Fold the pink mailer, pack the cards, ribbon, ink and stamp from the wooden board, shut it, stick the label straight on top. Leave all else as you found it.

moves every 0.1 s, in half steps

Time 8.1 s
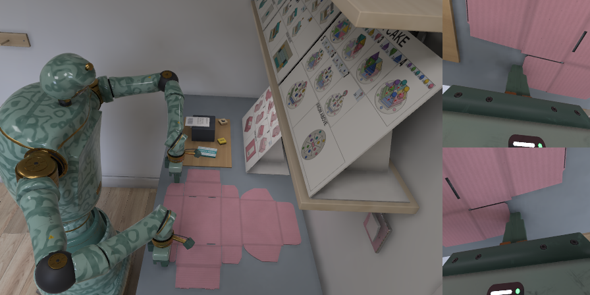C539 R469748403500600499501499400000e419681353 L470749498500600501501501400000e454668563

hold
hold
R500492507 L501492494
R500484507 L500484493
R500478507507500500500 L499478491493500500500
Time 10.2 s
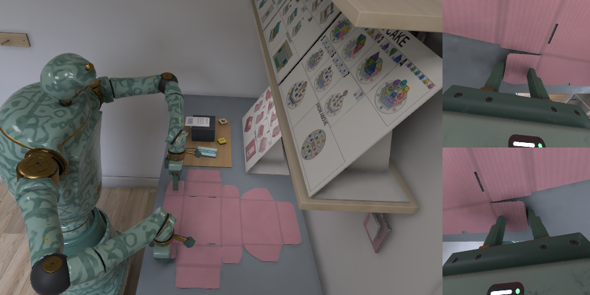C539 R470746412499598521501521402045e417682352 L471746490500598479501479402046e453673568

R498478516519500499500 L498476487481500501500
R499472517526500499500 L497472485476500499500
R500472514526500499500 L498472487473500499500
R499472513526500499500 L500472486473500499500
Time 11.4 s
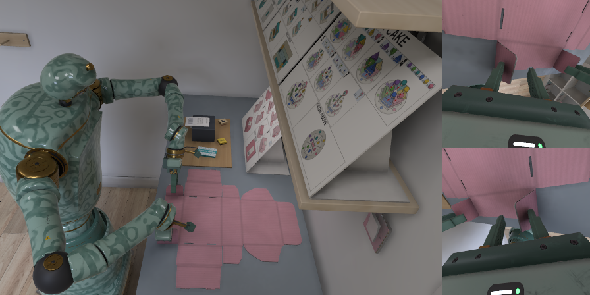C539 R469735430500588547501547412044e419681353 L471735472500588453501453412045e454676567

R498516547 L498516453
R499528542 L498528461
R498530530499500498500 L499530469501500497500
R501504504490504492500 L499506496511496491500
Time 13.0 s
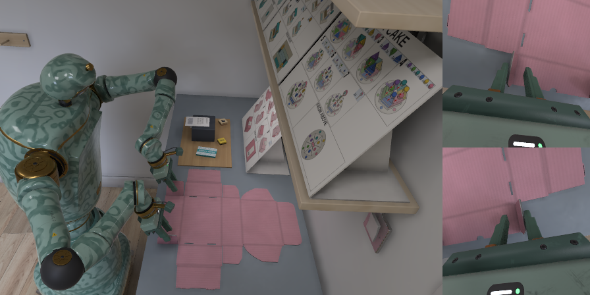C539 R470736422543590501501500400030e422679355 L472736479542591500501500400031e455654543

R500500500500500500470 L500498500500500500469
hold
L498498501
hold
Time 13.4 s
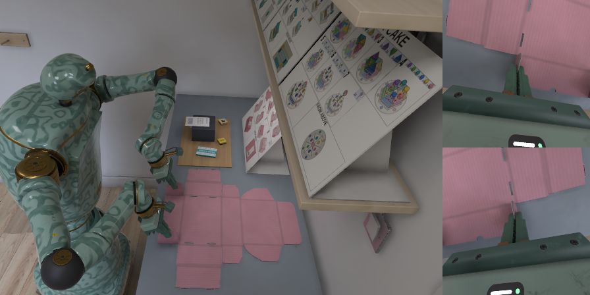C539 R471736422543590501501501400002e422679355 L472736479542591500501499400002e455654543

L499500503
hold
hold
R498496497498500516500 L497496502503500515500
R492494496498500530500 L494494502503500529500
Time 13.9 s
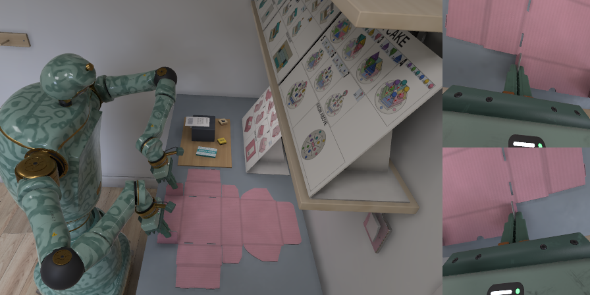C539 R470736422539592502501501400002e422679355 L471736479538592500501499400002e455655544

R483494497497502536500 L484494501502500535500
R471496496497500536500 L471496500502498535500
R462498494498500537500 L461496499502498535500
R458498494498500537500 L458498499501500538500
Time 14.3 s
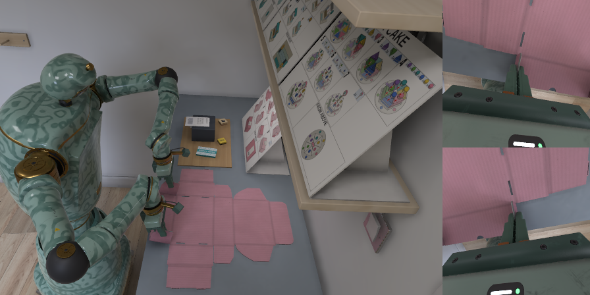C539 R465734422515599502501501400002e425675357 L466735478514599500501500400002e455656546

R458500494497500538500 L461498499501500538500
R461502495498500540500 L463500498502500539500
R469504494498500540500 L470500498501500538500
R477506494498500540500 L477502498501500538500
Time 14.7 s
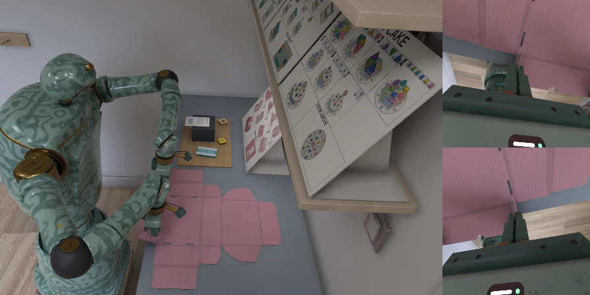C539 R458733421488599501501501400002e428673359 L459734477488599499501499400002e456660547

R487508494498500540500 L487504499501500538500
R495508496498498537500 L496506498501500538500
R502510496498498537500 L504508499503500537500
R508512497498500533500 L510508501501500533500
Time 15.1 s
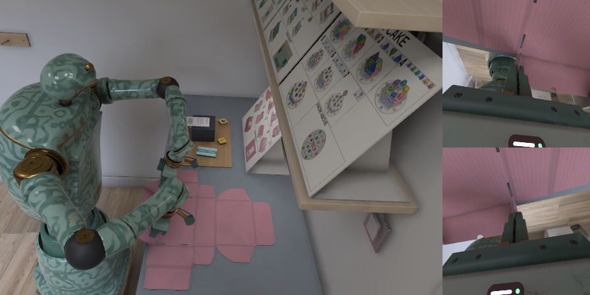C539 R457734420464593500501501400002e434673364 L458734477465594499501500400002e457666544

R505510497499500520500 L507508500502500521500
hold
hold
hold
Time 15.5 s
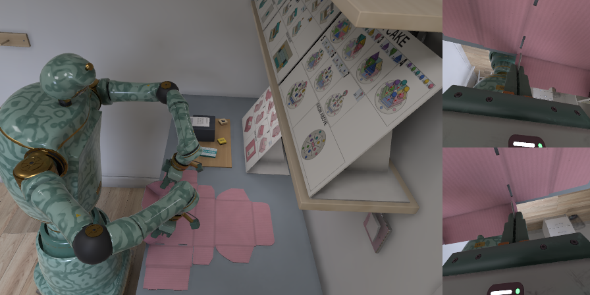C539 R458734420453588501500501400002e437673367 L459735477453588500501500400002e457669541

R505518497497498499508 L508516502500498500508
R512530497499498498500 L516526502501498497500
R517534496499500496508 L518532502501500494508
R514532496 L517532501
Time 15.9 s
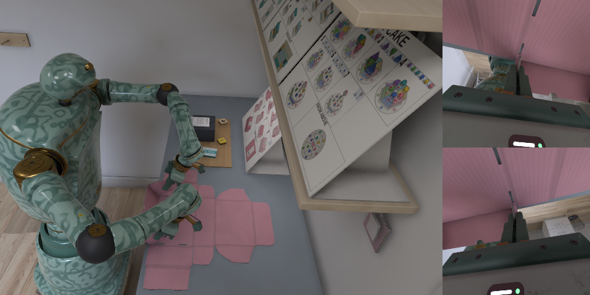C539 R461737420453588501500501400003e438675368 L462738477454589499502500400003e457671541

R512528497498498494500 L514526500
R512528499 L513526501499500496500
R511528498498498497500 L513528501501500494500
R511530498499498496500 L511528502501500494500
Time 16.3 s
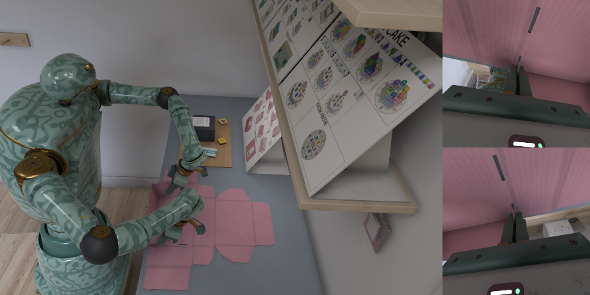C539 R464742420455589500501501400003e440677370 L465742477455589499502500400003e458674539

R509530496499500496500 L510530501
R508528497 L507530500501500494500
R503518498498498497500 L504518502
L501508502
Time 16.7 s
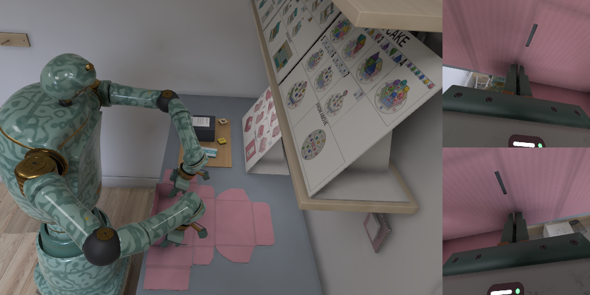C539 R466746420457590500501500400003e440680370 L467747477457590499502500400003e457677539

hold
hold
R499502498499500498527 L500502500500502500527
R499498498 L500498500
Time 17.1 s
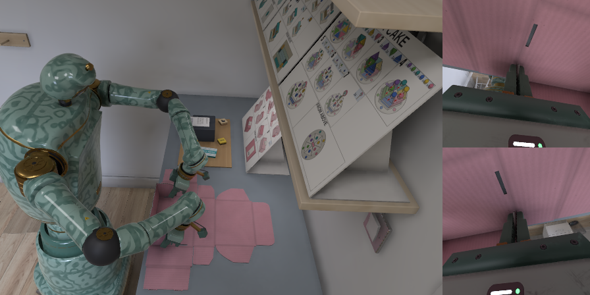C539 R466746420457590500501500400020e440680370 L467747477458591500501500400003e457677538

R500496500 L498496501
R500490500 L499490503501500497500
R501458497501500490500 L501458504501500490500
R506424491501500480500 L506424508499500481500
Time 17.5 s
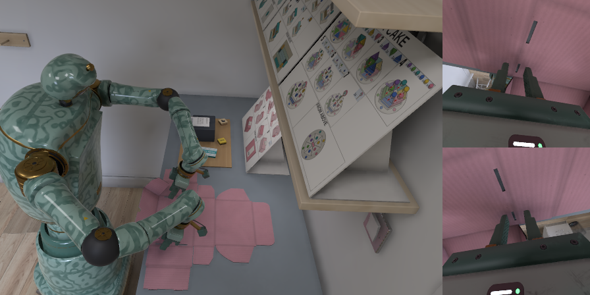C539 R466742420460592500501500400030e439677369 L467743478461592500501501400030e458673540

R522418483500500478500 L521418520500500478500
R542434472500500478470 L540436531500500478470
R563468461500500478500 L563470540500500478500
R574498453500500478500 L575498544500500478500
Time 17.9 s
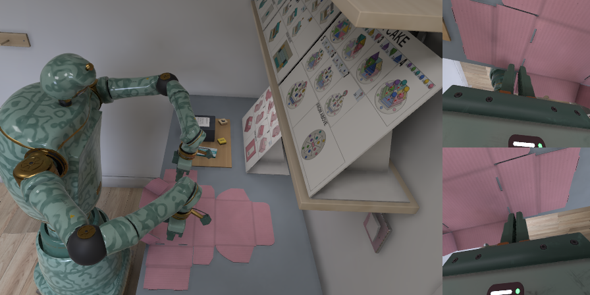C539 R473729415475597500501501400003e435671365 L473730483475597500501500400009e456662547

R579514452500500478500 L580512548500500478500
R580516454499500477500 L580516548501500476500
R580516451498500475500 L580516548501500476500
R573516454499500477500 L575514544500500478500
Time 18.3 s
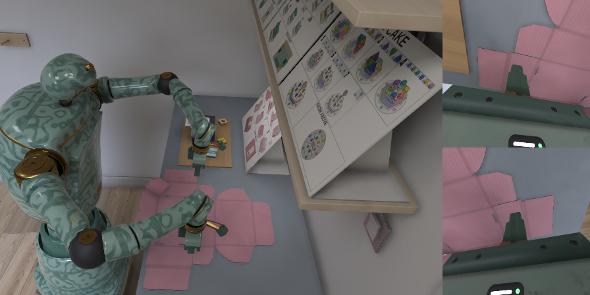C539 R490731405491600501501501400000e435675365 L491732493492600500501500400000e456665553

R546510472 L545510528500500486500
R516504492498498494500 L514502510
R500500500
hold
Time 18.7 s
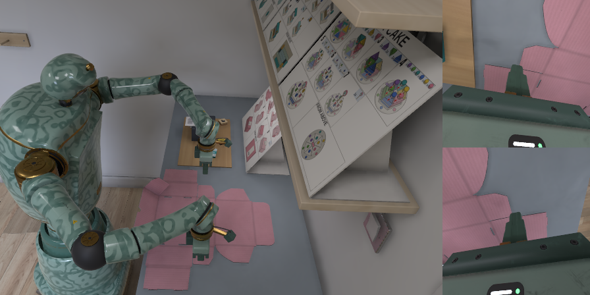C539 R499733400500600500502500400000e435676365 L499733498500600500501500400000e456666555

hold
hold
R504548502 L503526501
R508588504 L506550501
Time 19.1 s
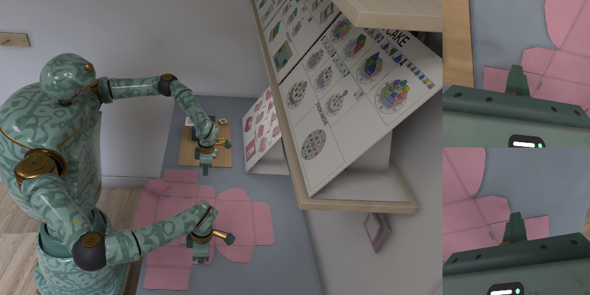C539 R499740400500600500502500400000e436678366 L499737499500600500501500400000e456667555

R507574503 L506560501
R502538503 L505552504
R498520501 L501536502
R497518499 L500524500
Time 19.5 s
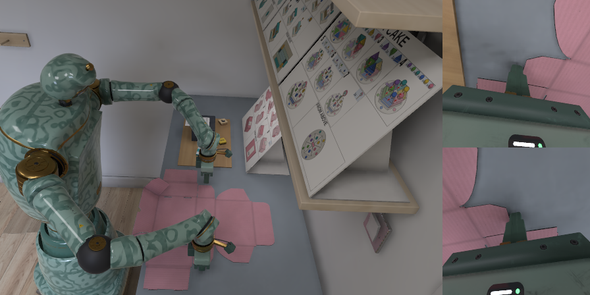C539 R500748401500600500502500400000e437683367 L501747499500600500501500400000e457675553

L500522500
L502520499
L500516500
hold
hold
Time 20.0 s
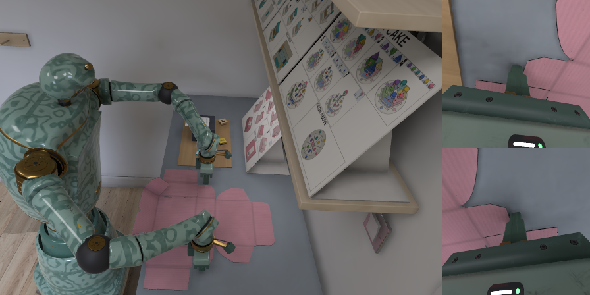C539 R500748401501600500502500400000e437684367 L500749499501600500501500400000e457676553

R499508506 L501510494
R499502510 L499504488
R499502517 L499502484
R499502517 L499502481
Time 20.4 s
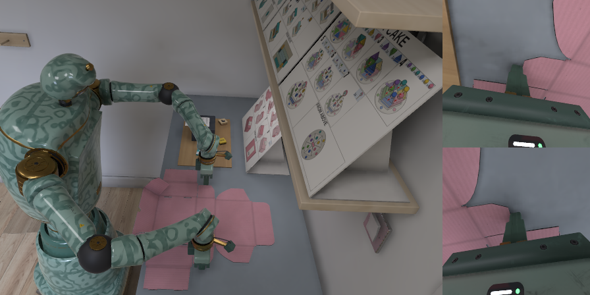C539 R500748402500600499501499400000e437684368 L501749498500600501501501400000e457676552

hold
hold
R499494510 L499494491
R500486507504500499500 L497486492496500501500
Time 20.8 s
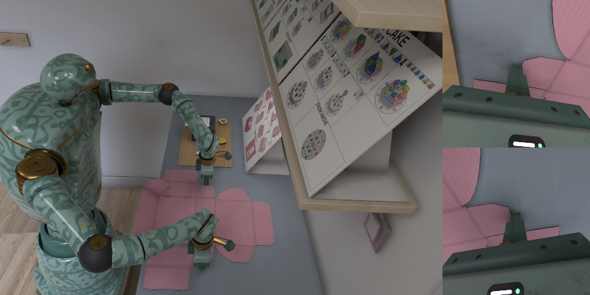C539 R500748402500600498501498400000e437683368 L501749497500600502501502400000e457676551

R499478510507500500500 L497478492493500500500
R499474513512500499500 L498472489488500501500
R498472516517500501500 L498470487484500501500
R499470520520500501500 L498470482481500501500
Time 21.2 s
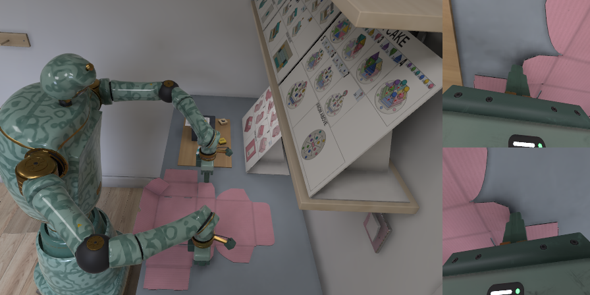C539 R500744402500600503501503400000e436682366 L501744497500600497501497400000e457674554

R499470524522500500500 L498470475478500500500
R499474524521500498500 L496472476478500500500
R501484504517500501500 L498482497483500499500
R499494484513498501500 L498492518488500501500
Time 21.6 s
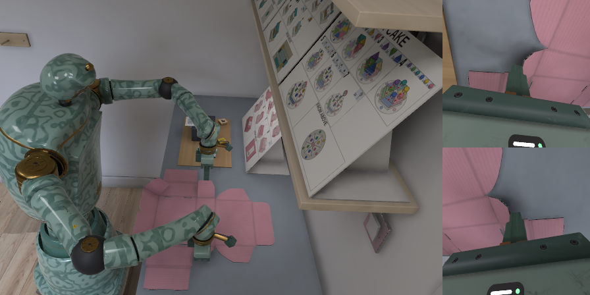C539 R500737405500598519501519402000e435681365 L501738494501598482501482402000e456673560

L500496514
R498500504502500499540 L498500497498500501540
R500510514500500500540 L497508485498500501540
R501520519500500500540 L499518481500500500540
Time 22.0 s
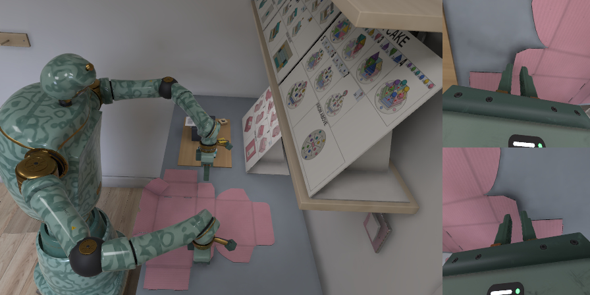C539 R500738404500598521501521402018e434682364 L500738495500598480501480402015e455675561

R499534520500500500511 L499534481500500500514
R498544518 L498544482
R500530522 L500532478
R498510526502500499500 L499510474499500498500
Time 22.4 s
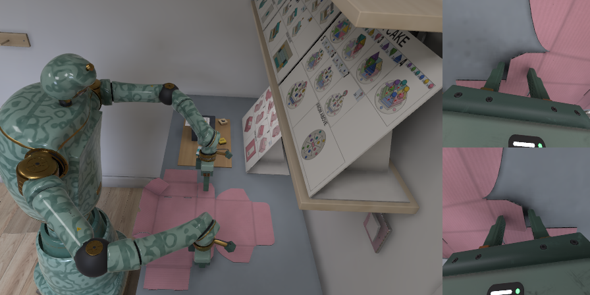C539 R500746409499598521501521402045e436685366 L501746490500598479501479402045e456679556

R497490521509500499500 L499490481492500498500
R498478516519500499500 L498478487480500499500
R499474517524500501500 L496472483474500501500
R498474516527500501500 L497472485474500501500e491504530
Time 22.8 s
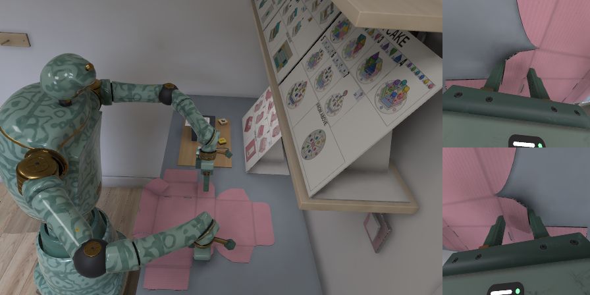C539 R500742413499595532501532405045e435685365 L501743487500595469501469405045e455680559

R499472513527500501500 L500472486473500499500e491506530
R498472516523500499500 L499472484476500499500
R499478527514500500500 L498476475484500501500
R498482537 L500480464
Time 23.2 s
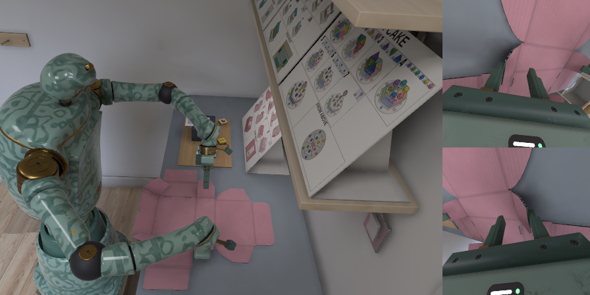C539 R500737417499588547501547412045e433686364 L501737482500588453501453412045e454681563

R499486542502500499500 L499486460
R500490543 L498490458
R499494546 L499494455
R501498548 L498500453
